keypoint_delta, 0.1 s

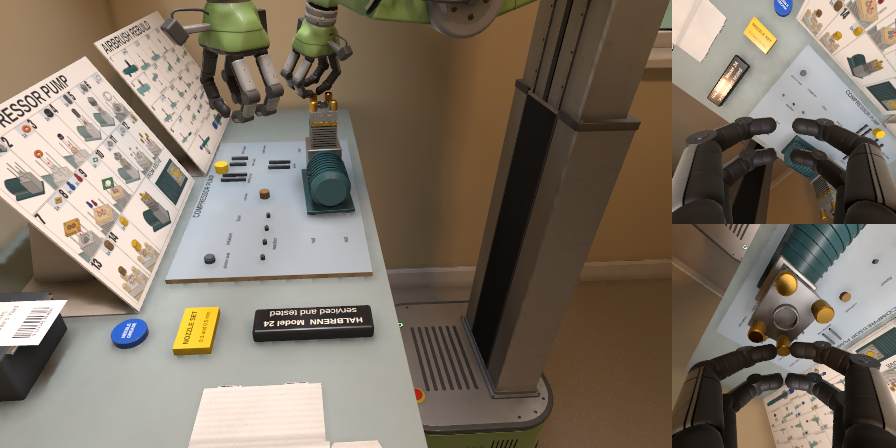R -59 279 927, -19 96 20, -71 0 -70, 12, tips 16 -14 131, 18 14 130, -18 9 129, -18 -9 129. L -131 216 601, 0 100 0, -69 0 73, 15, tips 19 15 131, 18 -16 131, -18 -15 130, -18 15 130. Base. Camera 1278, 0 55 84, 100 0 0

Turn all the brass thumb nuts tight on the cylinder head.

R500489501505499505494499490t500494500i500506501m500507501r500493501 L500500500t500500500i500500500m500501500r500500500 B500500500
